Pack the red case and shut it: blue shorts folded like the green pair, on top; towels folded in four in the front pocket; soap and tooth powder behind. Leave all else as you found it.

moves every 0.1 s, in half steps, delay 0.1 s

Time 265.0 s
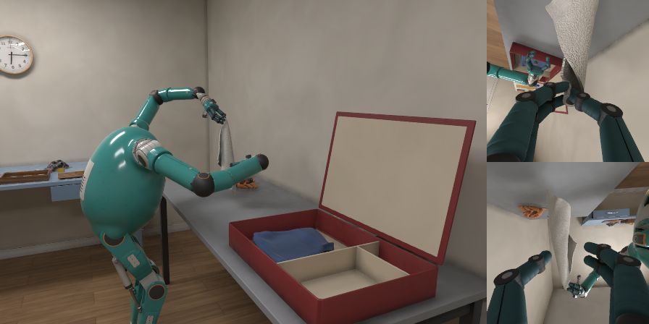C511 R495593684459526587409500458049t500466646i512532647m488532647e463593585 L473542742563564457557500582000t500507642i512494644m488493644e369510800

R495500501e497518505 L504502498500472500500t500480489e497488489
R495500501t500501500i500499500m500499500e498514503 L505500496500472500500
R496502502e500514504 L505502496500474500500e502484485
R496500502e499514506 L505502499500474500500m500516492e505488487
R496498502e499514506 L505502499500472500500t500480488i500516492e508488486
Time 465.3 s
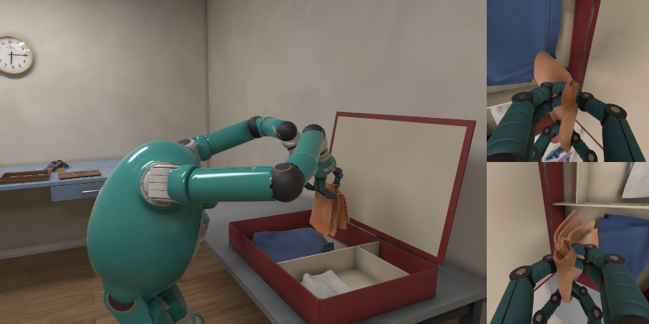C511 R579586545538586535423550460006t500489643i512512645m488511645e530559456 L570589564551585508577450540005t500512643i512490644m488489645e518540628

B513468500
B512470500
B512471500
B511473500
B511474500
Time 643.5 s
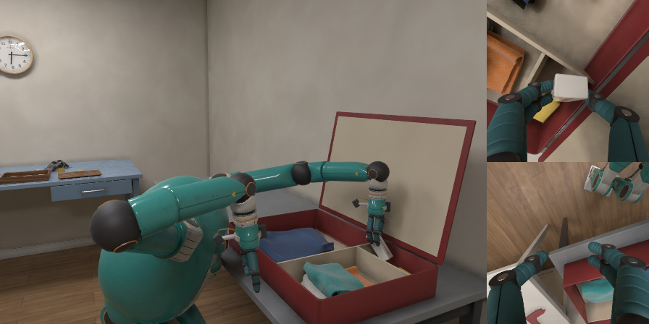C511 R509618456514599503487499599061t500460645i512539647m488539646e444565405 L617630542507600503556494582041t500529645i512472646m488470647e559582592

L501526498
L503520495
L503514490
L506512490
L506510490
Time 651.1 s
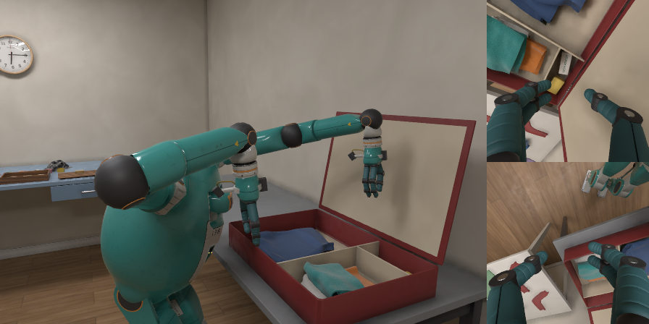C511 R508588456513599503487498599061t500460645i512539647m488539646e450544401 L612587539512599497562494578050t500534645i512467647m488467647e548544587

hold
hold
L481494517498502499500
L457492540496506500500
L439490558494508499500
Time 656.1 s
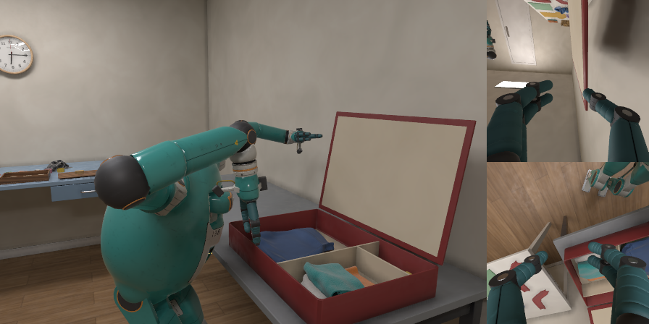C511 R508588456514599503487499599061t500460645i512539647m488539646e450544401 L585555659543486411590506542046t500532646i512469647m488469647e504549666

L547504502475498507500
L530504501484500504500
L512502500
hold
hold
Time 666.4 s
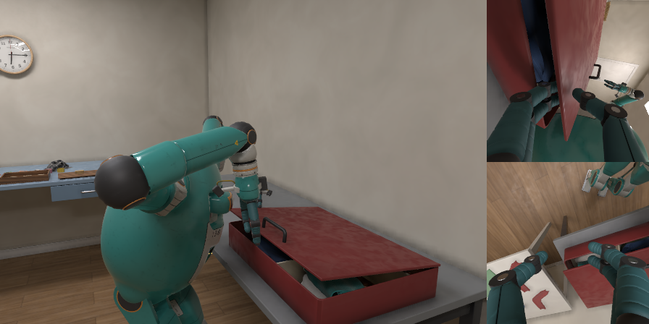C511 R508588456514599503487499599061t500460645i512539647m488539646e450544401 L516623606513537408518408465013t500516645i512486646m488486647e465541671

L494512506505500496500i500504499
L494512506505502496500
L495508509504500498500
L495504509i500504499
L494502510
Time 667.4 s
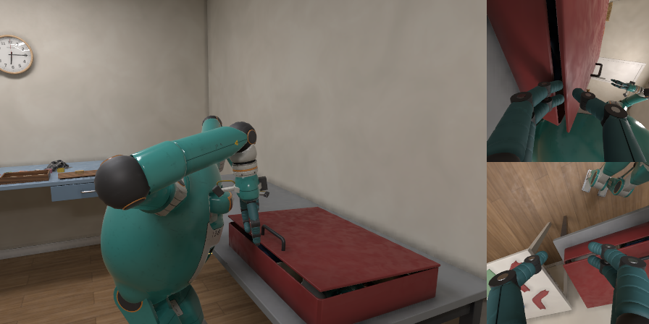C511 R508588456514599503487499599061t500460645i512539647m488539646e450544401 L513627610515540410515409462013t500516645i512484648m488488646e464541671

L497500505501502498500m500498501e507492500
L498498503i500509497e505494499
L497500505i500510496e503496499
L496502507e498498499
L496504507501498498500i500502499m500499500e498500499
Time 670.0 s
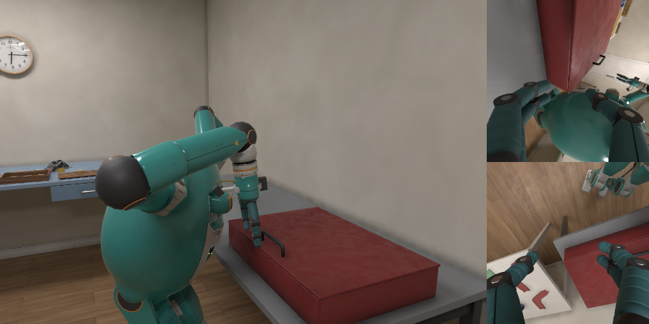C511 R508588456514599503487499599092t500445645i512554647m488554647e450544401 L502616634505552414525416451055t500537646i512465647m488465647e454528664

Rt500492500i500508500m500508500 L485470526504502509500t500510500i500489500m500490500
Rt500498500i500502500m500502500 L484470528506502510500t500503500i500496500m500496500
Rt500491500i500509500m500509500 L487470527505504512500t500511500i500489500m500489500
Rt500498500i500502500m500503500 L487470527505504512500t500504500i500496500m500496500
Rt500493500i500509499m500509499 L487470527504502509500t500511500i500490500m500489500
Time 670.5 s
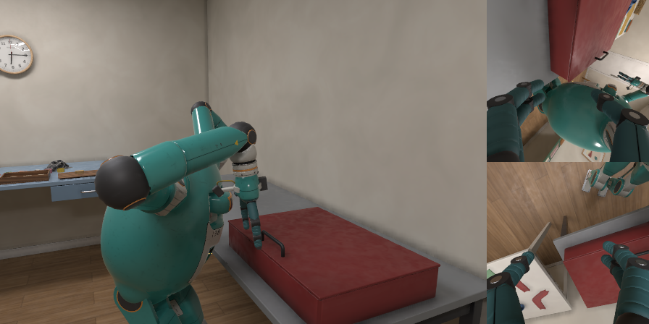C511 R508588456514599503487499599111t500435646i512564647m488563647e450544401 L498608642498556417532422447078t500548646i512453647m488453647e453524661

Rt500498500i500502500m500502500 L485470526504502509500t500504500i500496500m500496500
Rt500493501i500509500m500509500 L485470526505502512500t500511499i500489499m500489499
Rt500494500 L488472525505502512500t500516499i500484499m500484499
Rt500494500 L493484517t500519500i500480500m500480500
Rt500497499i500501500 Lt500514500m500486500
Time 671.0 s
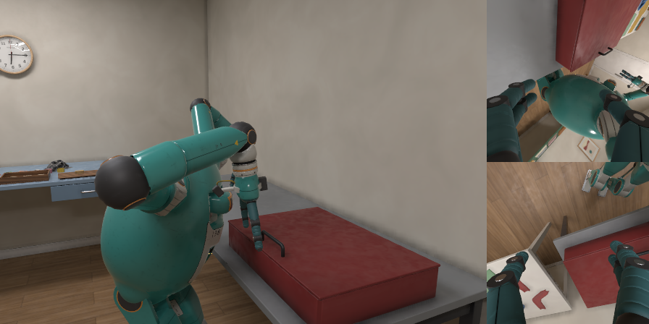C511 R508588456514599503487499599126t500427646i512574647m488574647e450544401 L494600649491559420539428443112t500565646i512436647m488436647e452521659

Lt500506500i500494500
L500500500t500502500
hold
hold
hold
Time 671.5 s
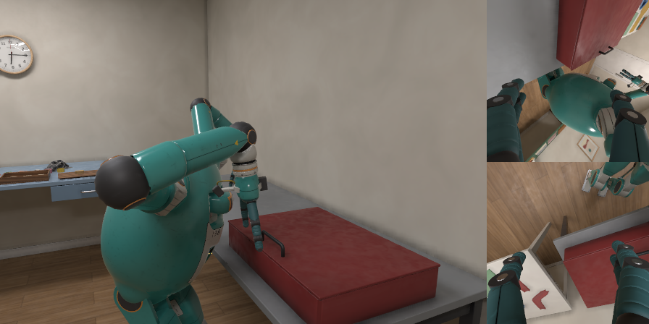C511 R508588456514599503487499599126t500425645i512574647m488574647e450544401 L494600649491559420539428443126t500575646i512426647m488426647e452521659

hold
hold
hold
hold
hold
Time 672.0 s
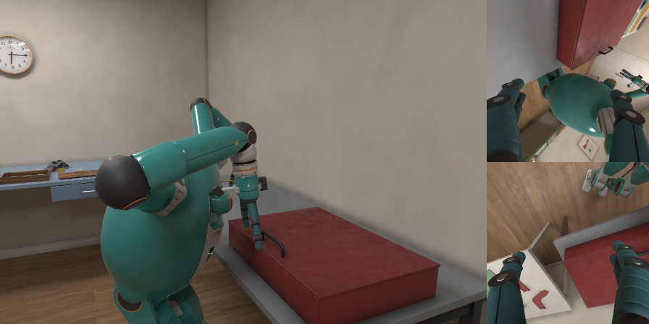C511 R508588456514599503487499599126t500425645i512574647m488574647e450544401 L494600649491559420539428443126t500575646i512426647m488426647e452521659

hold
hold
hold
hold
hold
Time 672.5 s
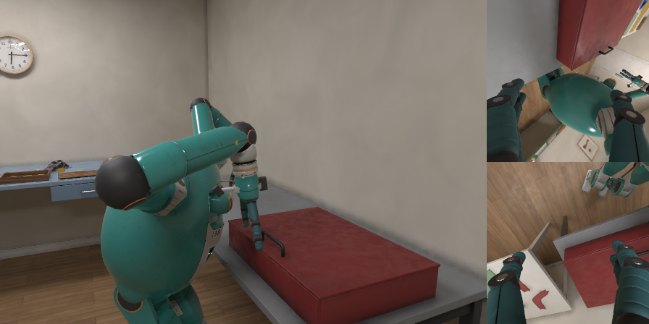C511 R508588456514599503487499599126t500425645i512574647m488574647e450544401 L494600649491559420539428443126t500575646i512426647m488426647e452521659

done
